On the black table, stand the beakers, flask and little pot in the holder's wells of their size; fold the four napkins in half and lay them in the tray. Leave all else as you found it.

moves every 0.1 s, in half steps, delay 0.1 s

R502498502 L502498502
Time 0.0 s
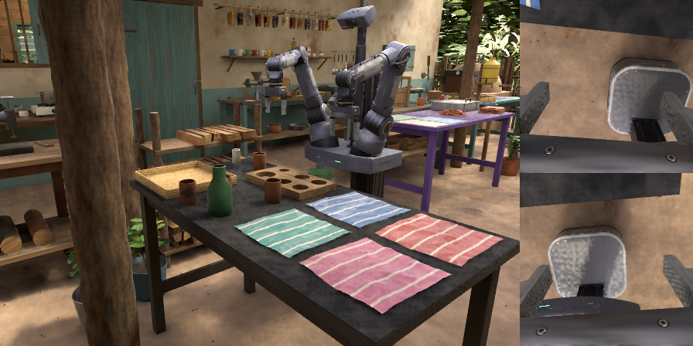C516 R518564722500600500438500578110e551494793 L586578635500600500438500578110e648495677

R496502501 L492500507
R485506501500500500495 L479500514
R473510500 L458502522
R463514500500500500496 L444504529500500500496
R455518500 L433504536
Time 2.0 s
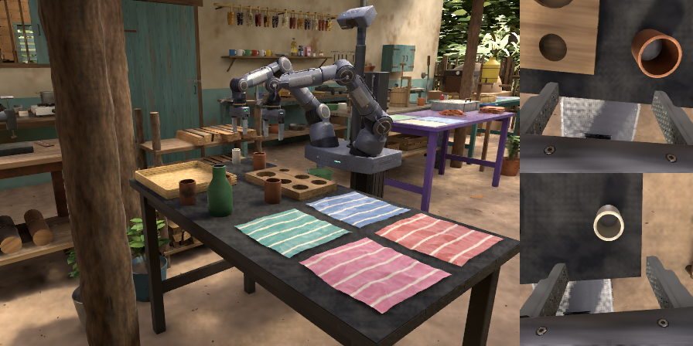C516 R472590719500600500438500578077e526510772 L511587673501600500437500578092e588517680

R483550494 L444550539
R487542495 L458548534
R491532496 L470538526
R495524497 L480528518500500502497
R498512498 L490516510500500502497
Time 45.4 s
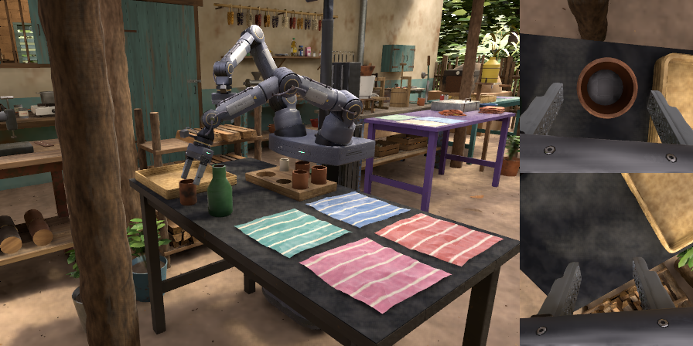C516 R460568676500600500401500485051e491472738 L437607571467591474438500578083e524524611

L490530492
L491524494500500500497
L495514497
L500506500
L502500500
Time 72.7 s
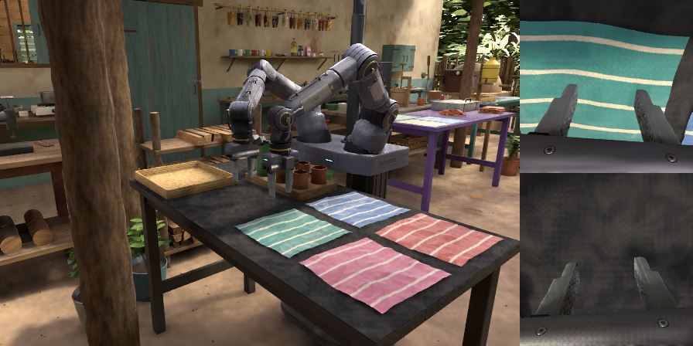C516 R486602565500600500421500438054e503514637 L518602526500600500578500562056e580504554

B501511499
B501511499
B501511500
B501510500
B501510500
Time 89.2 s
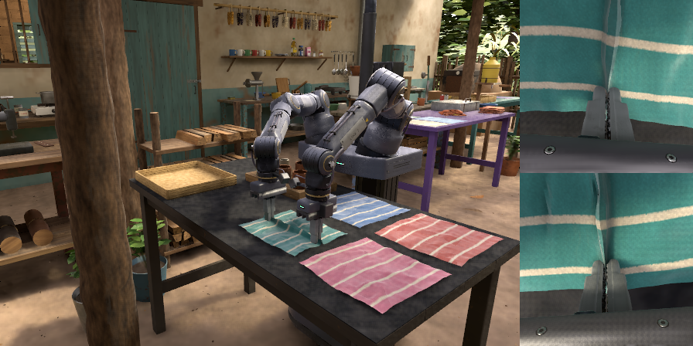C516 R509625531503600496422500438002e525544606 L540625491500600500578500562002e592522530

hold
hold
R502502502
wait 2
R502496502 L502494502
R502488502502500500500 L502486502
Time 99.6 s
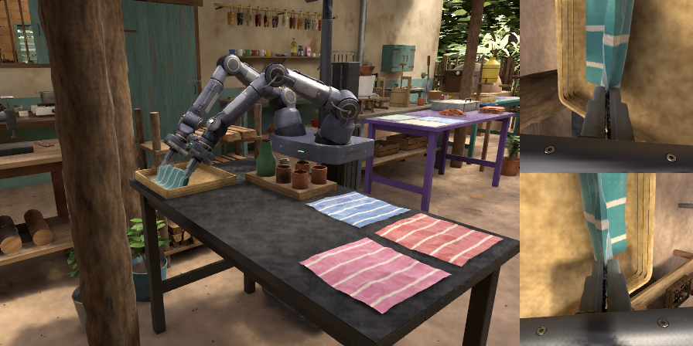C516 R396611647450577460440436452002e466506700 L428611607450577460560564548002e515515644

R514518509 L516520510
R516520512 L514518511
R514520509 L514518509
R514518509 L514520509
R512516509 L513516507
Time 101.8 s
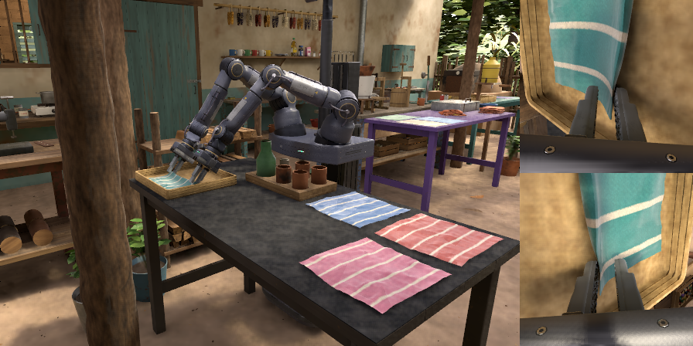C516 R401620651450577460440436452016e470508692 L433620611450577460560564548016e513517653

R516484512 L516486510
R518482512 L518484512
R518482512 L518480512
R518478512502500498500 L518478512500500498500
R518472512503500495507 L518474512503500495507
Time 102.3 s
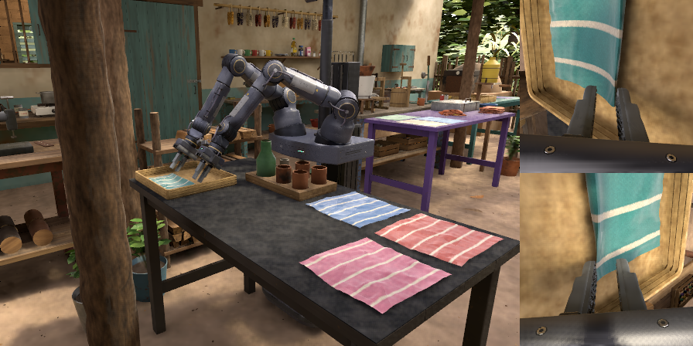C516 R405616654450577460440436452019e473503693 L437616614450577461560564548019e516511657

R517468508508500490500 L514466509508498490500
R512460509514500483500 L513458507514498485500
R509448506517500479504e450484622 L509450506517500479504
R504438509519500478500e464494599 L509444506518502475500
R511440505520500476504e478502563 L509442504520500476504
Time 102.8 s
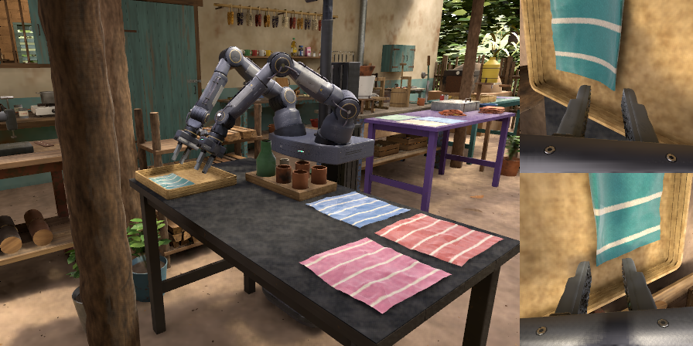C516 R408605656461587470432450446030e465497717 L440605616461587469568550554030e524504636

R511442506518500475500e486504536 L509442504520500476500
R511450505515500477500e493506515 L511448506517500479500
R509460504512500482500e495506503 L509460506514500485500
R508474502508500490500e497506497 L507476504508500490500
R504486501505500495500 L504488501505500495500
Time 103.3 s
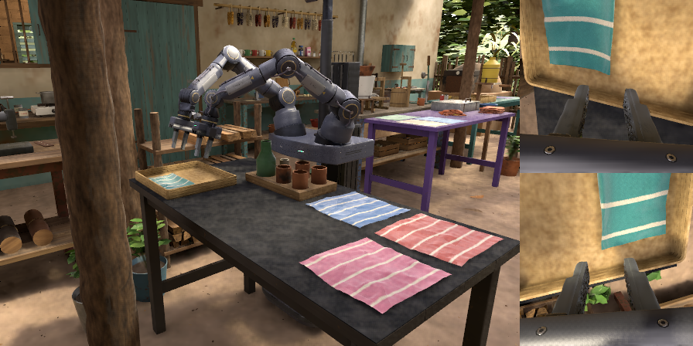C516 R409592658478596483425472440034e463497722 L441592617478596483575528560034e526504628

R502496500502500498503 L502496500502500498503
R504500501
hold
hold
hold
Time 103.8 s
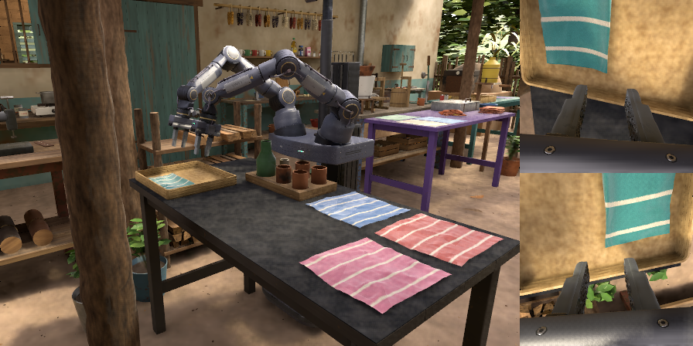C516 R410592658480597484424475440037e463497722 L441592618480597484575526561037e526505628

hold
R515488497502500498500 L517490498503500497500
R530476494506500493503 L532478493506500493503
R549462490509500488500 L550462488508500490500
R564456488512500484504 L562454487511500486504
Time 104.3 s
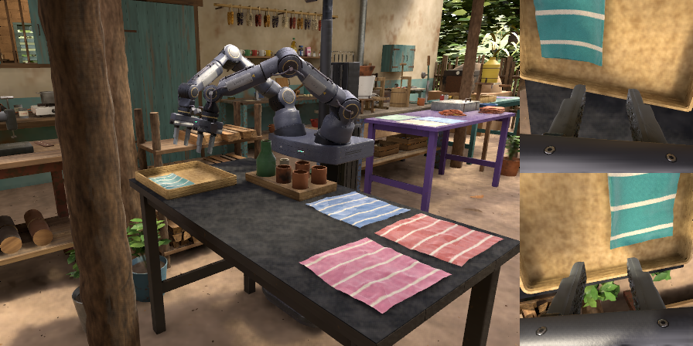C516 R415587657485598488423480439040e465495721 L447588616484598488576520561040e530501626

R577448484514500483500 L575448484514500483500
R584446484515500481500 L584446484515502481500
R592452483514500485500 L592452483514502483500
R595464486511500488504 L594464484511500486504
R599476487 L596476484
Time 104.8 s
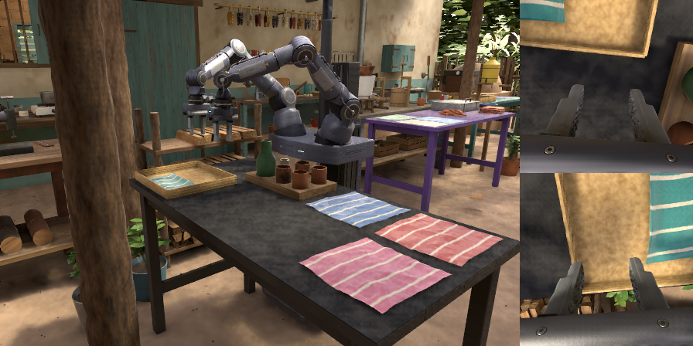C516 R437575652499600499422499438048e472488718 L469575612499600500578501562048e544491619

R597488487500502498500 L595488486500502498500
R597494487 L596494484
R599496487500502498500 L596496484500502498500
R601498488500502498500 L598498485500502498500
R599498487500502500503 L595498486500502500503
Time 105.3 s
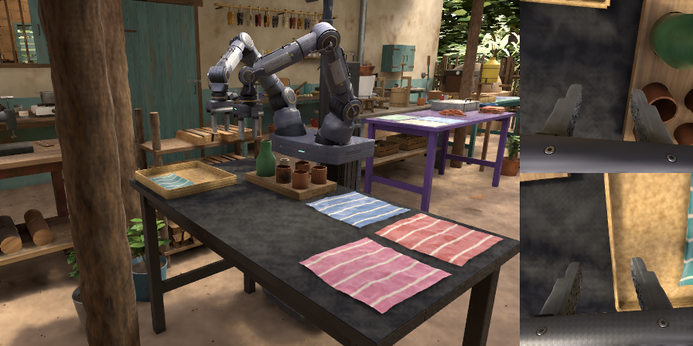C516 R463574649500600500421500439048e480481718 L494574608500600500579500561048e565481616

R601498489500502500500 L598496485500502500500
R601496489500502500504 L598496485500502498504
R597496489 L595498486
R599498489500502500500 L593498486500502500500
R599498489 L593496486
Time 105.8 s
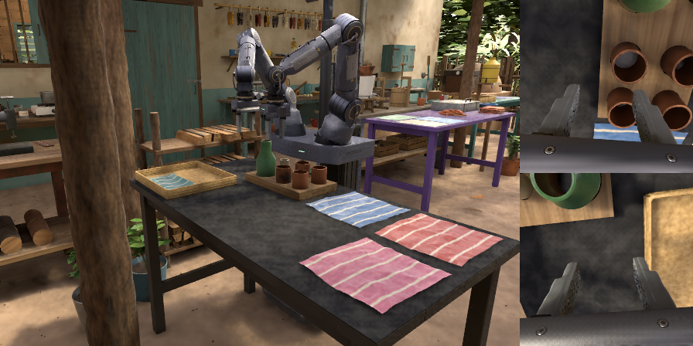C516 R490573645499600500419499441052e489477714 L520573604500600500581500559052e585474620

R597498489500502498500 L593496488500502500500
R584498490 L582498489
R571498493 L568498490
R552498495 L551498493
R535498498 L535498498
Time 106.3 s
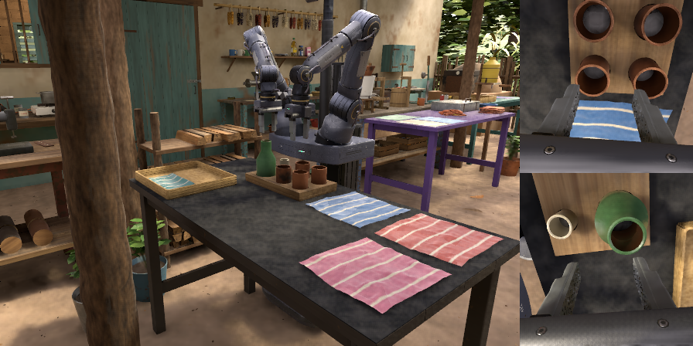C516 R511573642500600500419500441052e496476709 L540573600499600500581500559052e600470627

R516498500 L518498500
R506498501
hold
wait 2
L499498504500502500500
R499500504 L497498503
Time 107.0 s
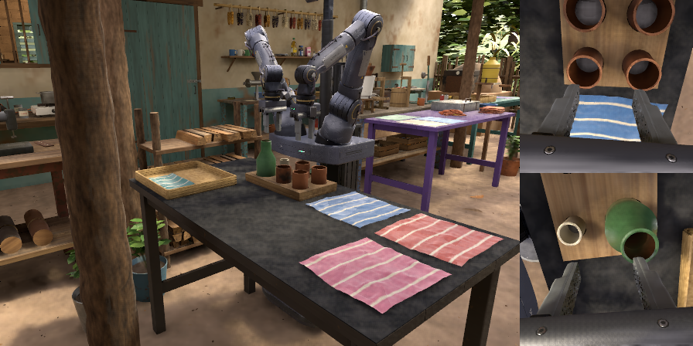C516 R513573642500600500419500441052e496476708 L542573600500600501581500558052e601470628

hold
R499498504
hold
hold
B500501500
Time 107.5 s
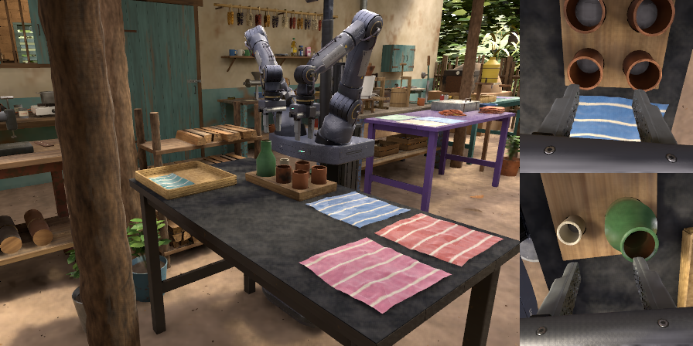C516 R513573642500600500419500441052e496476708 L542573600500600501582500558052e601470628

B500509500
B499524500
L504500499 B498539499
B497549499
B497553500
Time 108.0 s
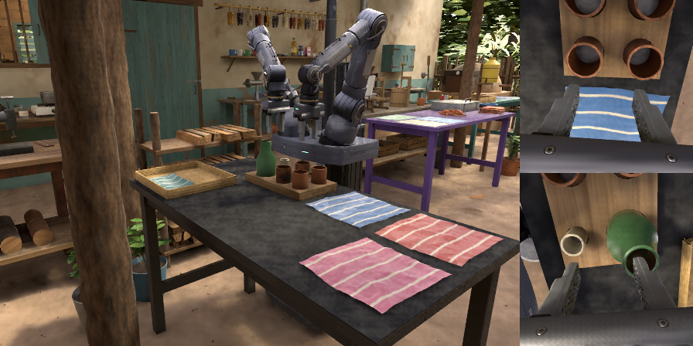C516 R520573634500600500419500442052e506476697 L549573592500600500582500558052e611470617

B498549500
R497500503500502500500 B498539499
B499526499
hold
hold
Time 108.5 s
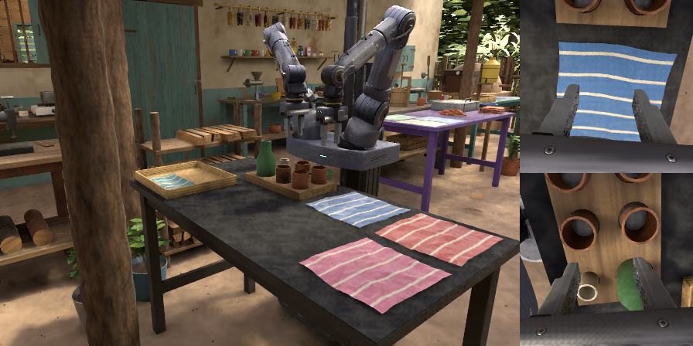C516 R535573618500600501418500442052e518476684 L564573576499600501582500558052e622470603

B500500500
B500502500
B499504500
B499505500
B500506500
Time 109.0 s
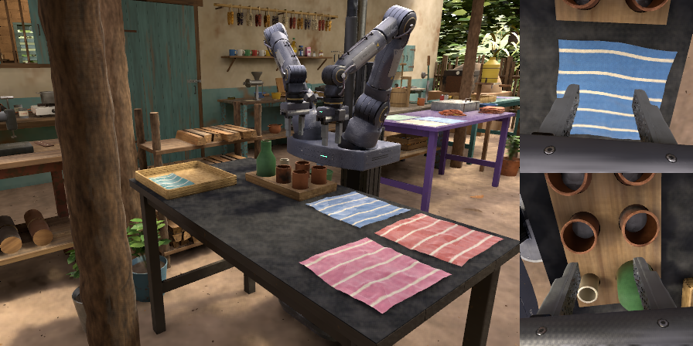C516 R535573618500600501418501442052e519476683 L564573575500600501582500558052e623470603

B500506500
B500506500
B500507500
B500508500
B499509500
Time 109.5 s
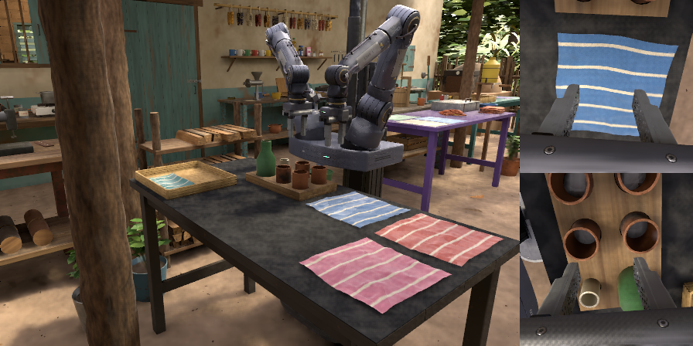C516 R537573615500600500418500442052e521476681 L566573573500600501582500558052e625470600

R502498502 B499510500
B499510500
B500510500
B500510500
B500511500
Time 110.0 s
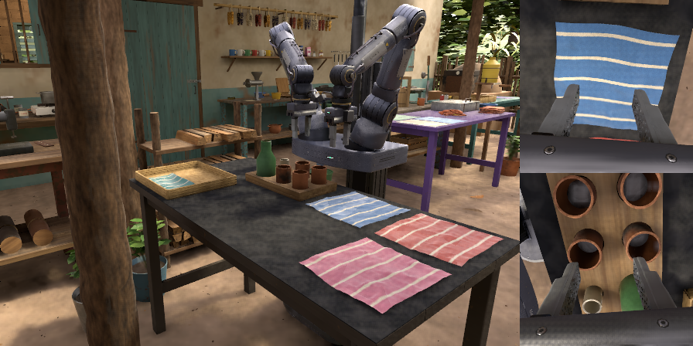C516 R541573611500600501418500442052e525476677 L570573569500600501582500558052e629470596

B499511500
B499511500
B499511500
B500510499
B500510499
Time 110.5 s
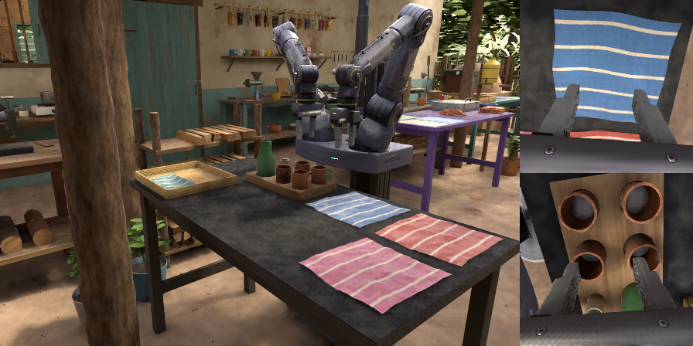C516 R545573607500600501418500442052e529476672 L574573565500600501582500558052e633470591

B499510500
B499510500
B500510500
B500509500
B499508500
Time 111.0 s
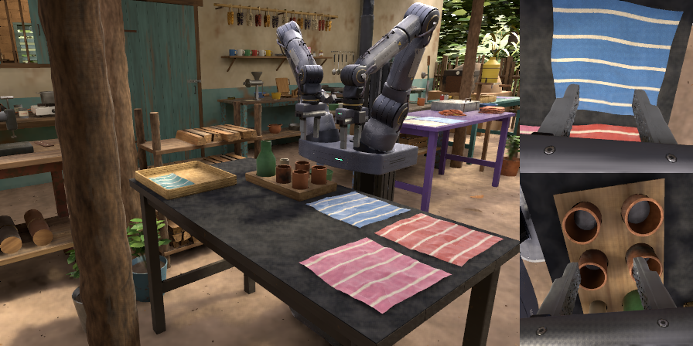C516 R548573603500600501418500442052e532476668 L577573560500600501582500557052e636470587

B499508500
B500507500
B500506500
B500506500
B500505500
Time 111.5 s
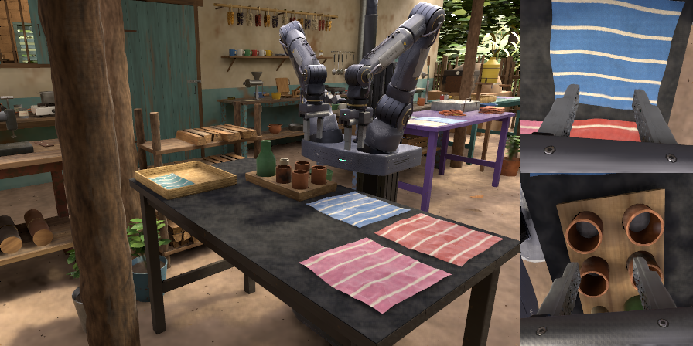C516 R551573600500600501418501442052e535476666 L579573558500600501582500557052e639470585

B500504500
B500503500
hold
hold
hold
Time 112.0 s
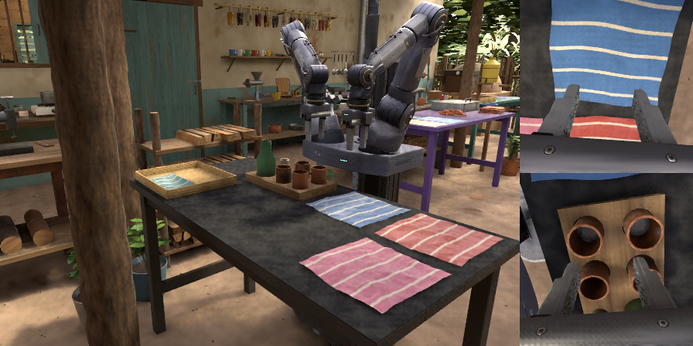C516 R552573598500600501418500442052e535476665 L581573556500600501582500557052e639470584

hold
hold
hold
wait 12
R510504494 L510504494
R518510482 L518508482
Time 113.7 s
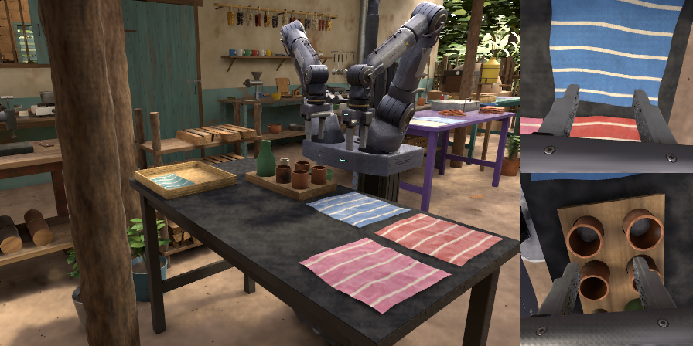C516 R552573598500600500418500442052e536476664 L581573556500600501582500557052e639470584

R529516470 L532514468
R535520461 L538520459
R543524452 L545526453
R546530449 L548530451498498500500
R543542454498498500500 L545540455
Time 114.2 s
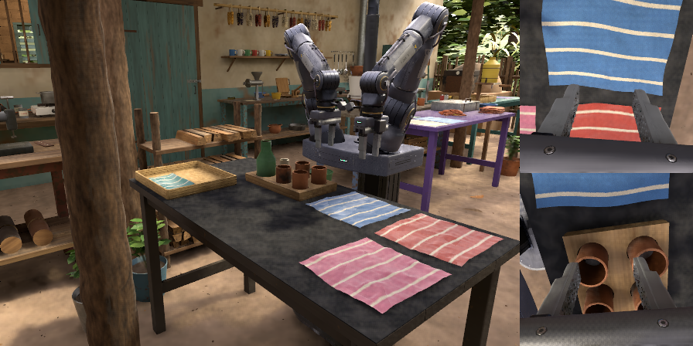C516 R562579586500600501418501442052e540481650 L591580544500600501582500558052e640471581

R537552461 L540550460
R526562473 L527562471
R518570482 L519570480
R510566490 L513566488
R510556494 L510554494
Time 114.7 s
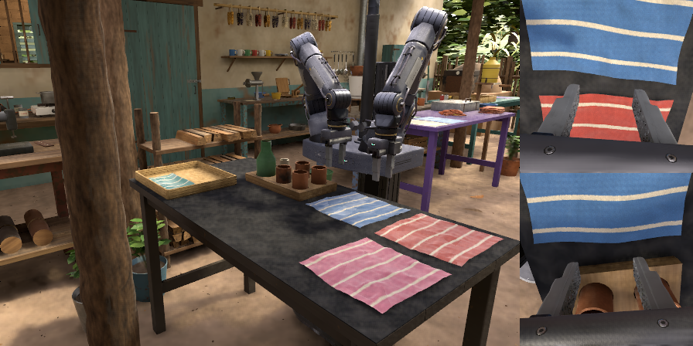C516 R569596579500600500419501442052e544491637 L598597536500600500581500558052e634477570

R507540497 L507538497
R502528498 L504526499
R500512500 L502512500
hold
hold
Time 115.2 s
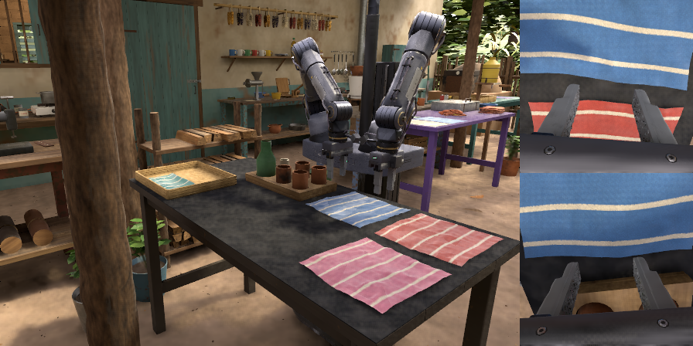C516 R569603578500600500419500442052e545494633 L599603535500600500581500558052e632480566

hold
R502512502 L500512502
R500528502 L500528502
R498546502500502500500 L498546502
R497556503 L497556503500502500500
R499562504 L497560505
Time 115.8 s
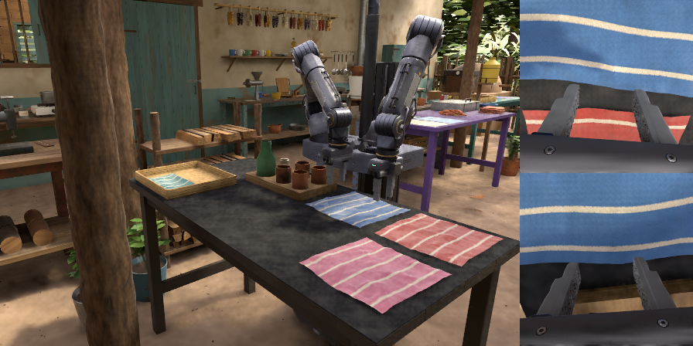C516 R569612578500600500418500443052e546499629 L599612536500600500582500558052e627485560

R499556504 L499556504
R499544504 L497542503
R499530504500502502500 L499528504
R500516502 L499516504
R500512502 L500512502
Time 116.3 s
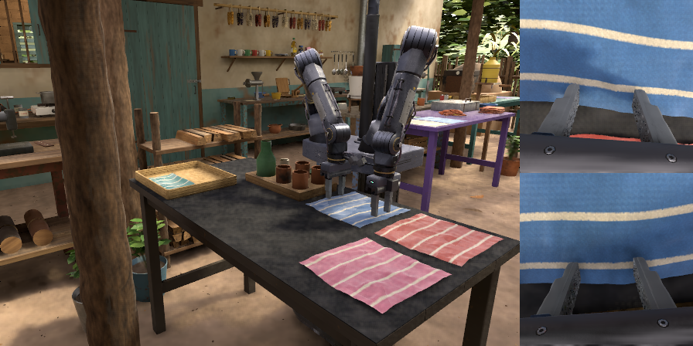C516 R569623578500600500418500443052e547505624 L599623536500600500582500557052e621491553

R500510502 L500508502
R500508502 L500508502
R502506502 L500506502
R502506502 L502504502
L502502502
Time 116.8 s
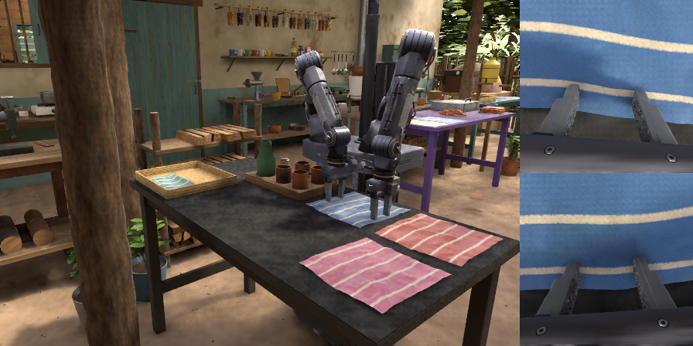C516 R569625578499600500418500443052e548506623 L598625536500600500582500557052e620493552

hold
hold
R502502502498500500496 L502502502500502500496
hold
L502502502500500500500
R500502502500500500500
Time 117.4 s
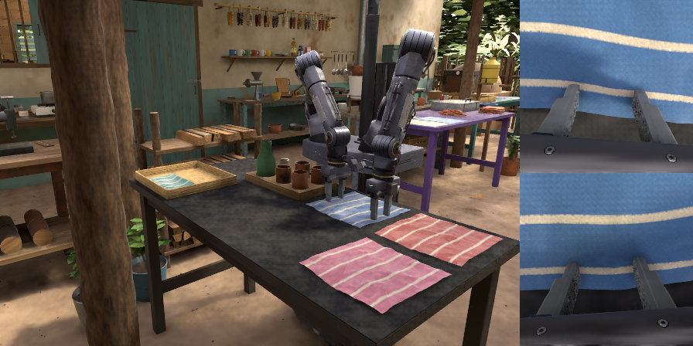C516 R569625578500600500418500443052e547506623 L598625536500600500582500557050e620493552

R500502502
hold
R500502502500500500493 L500502502500500500493
hold
hold
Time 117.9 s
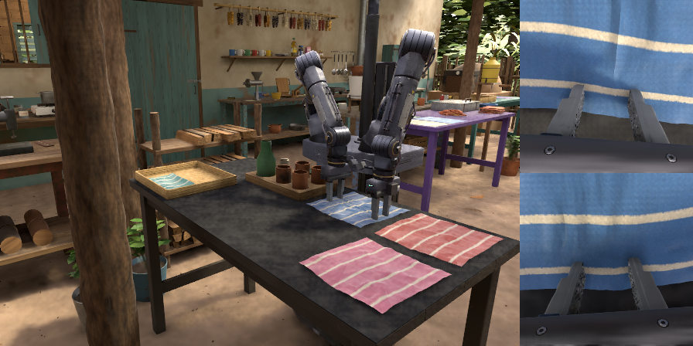C516 R569625578500600500418500443042e547506623 L598625536500600500582500557042e620493552

L502502502
R500502502500500500494 L502502502500500500494
hold
hold
R499502504498500500494 L502502502500500500493
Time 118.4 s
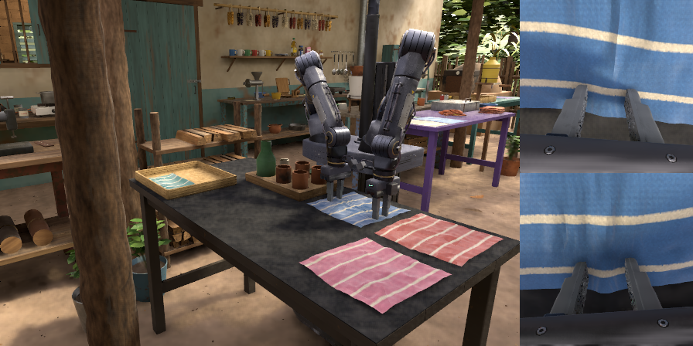C516 R569625578500600500418500443036e547506623 L598625536500600500582500557037e620493552

hold
R501502504500500500500
hold
R499502504500500500493 L500502502500500500493
hold
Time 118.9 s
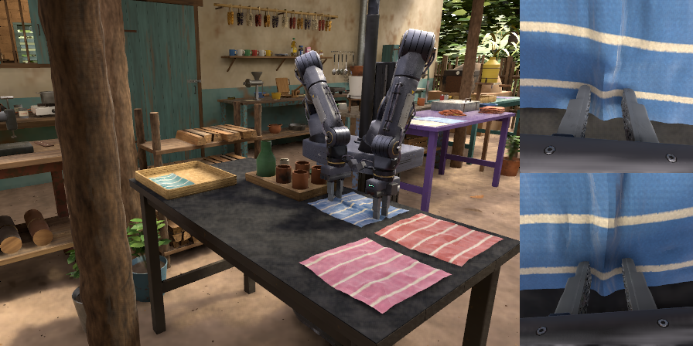C516 R569625578500600500418500443024e547506623 L598625536500600500582500557024e620493552

hold
hold
R499502504500500500494 L502502502500500500494
hold
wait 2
R499502504502500500494 L502502502500500500493
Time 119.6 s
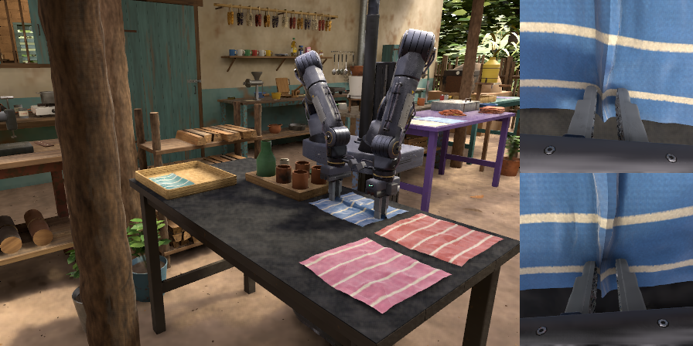C516 R569625578500600499418500443018e547506624 L598625536500600500582500557018e620493552

hold
hold
hold
R501502504500500500496 L500502502500500500496
hold
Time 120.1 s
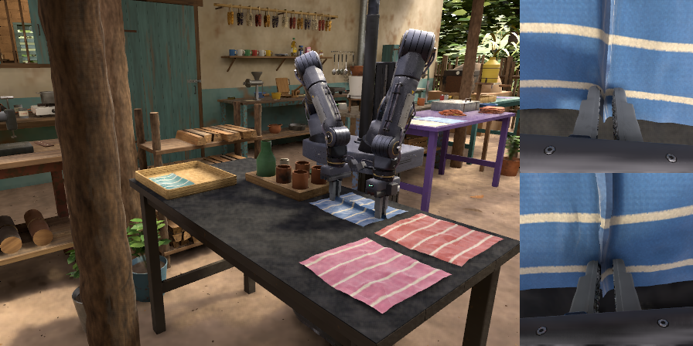C516 R569625578500600500418500443007e547506623 L598625536500600500582500557006e620493552

R502502502500500500497
hold
R500502502500500500497 L502502502500500500497
hold
hold
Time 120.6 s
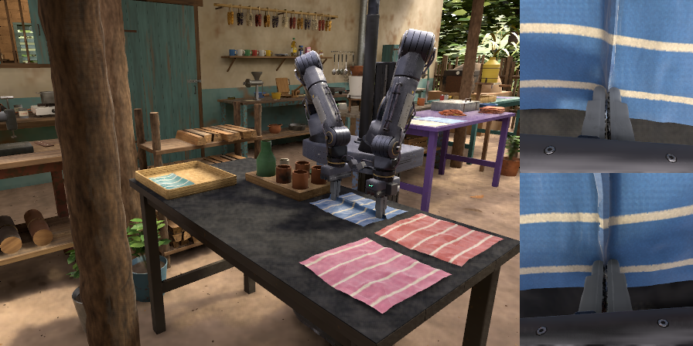C516 R569625578500600500418500443002e547506623 L598625536500600500582500557002e620493552

L501502504
L501502504500500500497
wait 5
R500494502 L501494504
R500486502 L501484504
R500474502 L502472502
R501464504 L502464502
R501454504 L500454502
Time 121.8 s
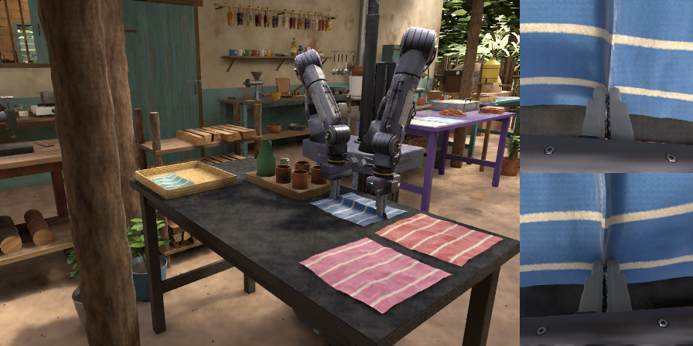C516 R569621578500600500418500443002e547503626 L599621536500600500582500557002e623489555

R501448504 L500448502
R500444502 L500444502
R500444502 L499444504
R500444502 L502444502
R500444502 L500446502
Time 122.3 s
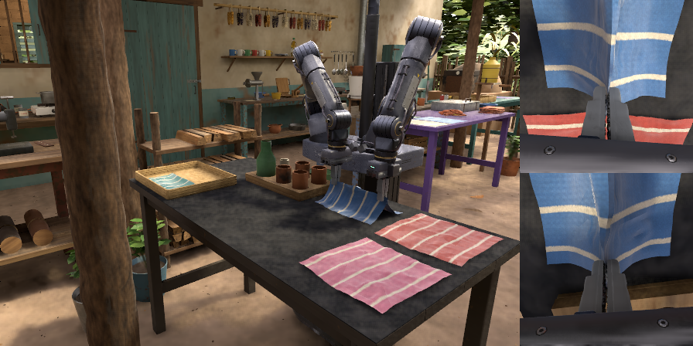C516 R569608578500600500418500443002e545495632 L598607536500600500582500557002e630481564

R500444502 L500444502
R496444499 L496444501
R489446495498500502500 L489446495
R474450490497500503500 L475450490498498502500
R451462479494498507500 L453460481494498507500
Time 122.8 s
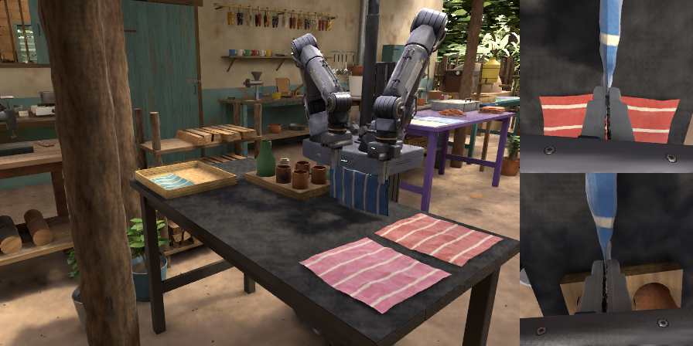C516 R567593577499600499418499443002e544489638 L597593535500600500582500557002e635476572

R429470468491496512500 L433468471491496512500
R416480463491496514500 L422480464491496514500
R414486463491498514500 L420486464489498514500
R413490460489498514500 L418488465489498514500
R418490461489496514500 L419488466489496514500
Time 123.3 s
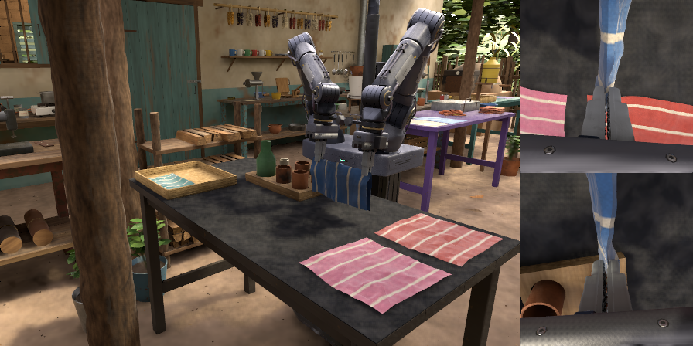C516 R547587568489599492420486442002e540490639 L578587526489599492580514558002e630478568

R414488463489496514500 L420488464489496514500
R414486461489496514500 L418488463489498514500
R416488465491498514500 L419488468491498514500
R414490471491498514500 L418488472491496514500
R412490483489498512500 L415490485489498514500
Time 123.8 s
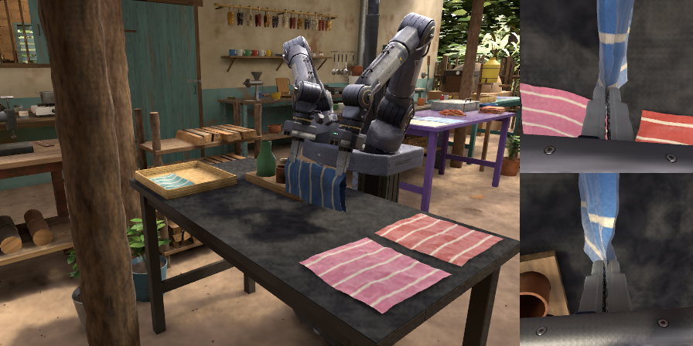C516 R524584557477596483424471441002e536494638 L556584516478596483576528559002e620482563

R408492498490498510500 L412492501489498512500
R410494517492498510500 L414494520492498510500
R415496530494500509500 L415496530494500509500
R416498539494500507500 L416498537494500507500
R415498541494500507500e460498534 L416498539494500507500
